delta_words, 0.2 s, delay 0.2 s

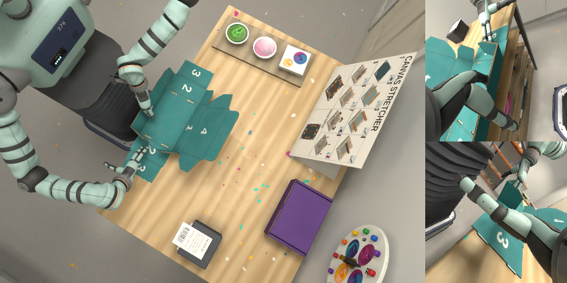R -285 1059 100, 4 100 8, 42 -9 90, 81, tips 103 15 34, 23 120 81, 3 129 85. L -251 1022 344, -9 98 20, -37 -22 90, 81, tips 13 10 103, 18 -89 104, 4 -91 105. Base. Camera 1902, 1 98 19, 100 -1 0

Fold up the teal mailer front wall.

R right 1t500500500i500501499m500501500 L left 14 away 7 tipaway 1 ccw 1 tipleft 1t500500500i500500500m500501500 B500500500
